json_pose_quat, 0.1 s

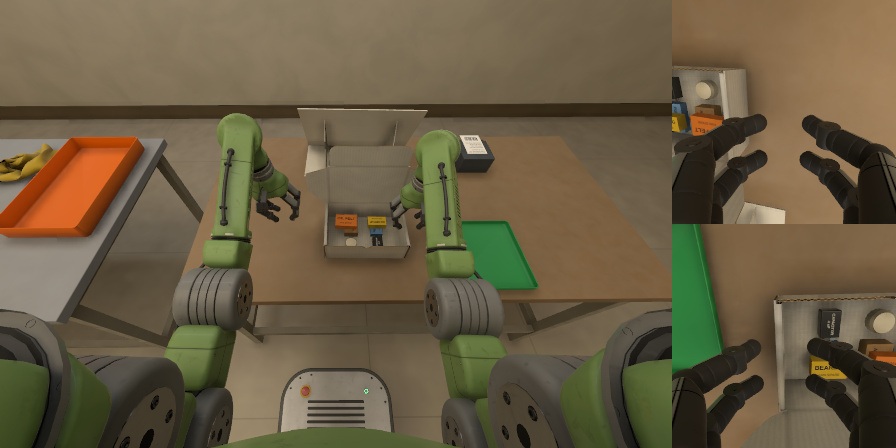R 533 -209 136, 2 0 -100, 0 100 0, 40, tips 19 -27 146, 18 28 147, -18 28 146, -18 -27 146. L 537 142 170, 0 -17 -98, 0 98 -17, 30, tips 19 23 147, 18 -23 147, -18 -23 146, -18 23 146. Base. Head 0 55. Camera 105 0 733, 57 0 -82, 0 -100 0
{"right": {"position": [0.533, -0.209, 0.136], "rotation": [0.010, 0.002, 1.000, 0.001], "gripper": 0.040, "thumb": [0.019, -0.027, 0.146], "index": [0.018, 0.028, 0.147], "middle": [-0.018, 0.028, 0.146], "ring": [-0.018, -0.027, 0.146]}, "left": {"position": [0.537, 0.142, 0.170], "rotation": [0.001, -0.001, 0.996, -0.087], "gripper": 0.030, "thumb": [0.019, 0.023, 0.147], "index": [0.018, -0.023, 0.147], "middle": [-0.018, -0.023, 0.146], "ring": [-0.018, 0.023, 0.146]}, "base": [0.000, 0.000, 0.000], "head": [0.000, 0.961]}

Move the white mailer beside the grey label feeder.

{"right": {"position": [0.526, -0.216, 0.135], "rotation": [0.001, 0.003, 1.000, 0.000], "gripper": 0.033, "thumb": [0.019, -0.023, 0.146], "index": [0.018, 0.023, 0.147], "middle": [-0.018, 0.024, 0.146], "ring": [-0.018, -0.023, 0.146]}, "left": {"rotation": [0.002, -0.001, 0.996, -0.087], "index": [0.018, -0.023, 0.146], "middle": [-0.018, -0.024, 0.146], "ring": [-0.018, 0.024, 0.146]}, "head": [0.001, 0.961]}
